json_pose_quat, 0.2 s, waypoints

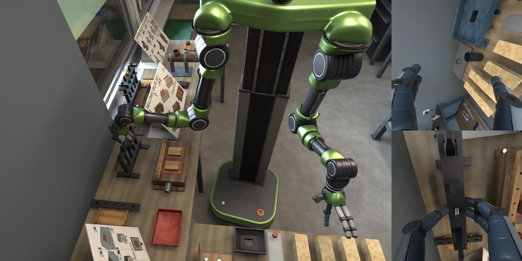R 269 -650 171, -2 2 -100, -17 99 3, 25, tips 0 -22 145, 12 21 147, -12 21 146. L 470 357 225, 78 28 -56, -50 -27 -83, 126, tips 0 75 145, 12 -74 147, -12 -74 147. Base. Camera 915 0 1214, -60 -23 -77, -29 96 -6
{"right": {"position": [0.269, -0.650, 0.171], "rotation": [0.007, 0.086, -0.996, -0.012], "gripper": 0.025, "thumb": [0.000, -0.022, 0.145], "index": [0.012, 0.021, 0.147], "middle": [-0.012, 0.021, 0.146]}, "left": {"position": [0.470, 0.357, 0.225], "rotation": [0.372, -0.742, 0.478, -0.286], "gripper": 0.126, "thumb": [0.000, 0.075, 0.145], "index": [0.012, -0.074, 0.147], "middle": [-0.012, -0.074, 0.147]}, "base": [0.000, 0.000, 0.000]}

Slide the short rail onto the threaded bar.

{"right": {"position": [0.269, -0.650, 0.169], "gripper": 0.011, "thumb": [0.000, 0.009, 0.130], "index": [0.012, -0.008, 0.134], "middle": [-0.012, -0.008, 0.133]}, "left": {"rotation": [0.372, -0.743, 0.478, -0.286]}}
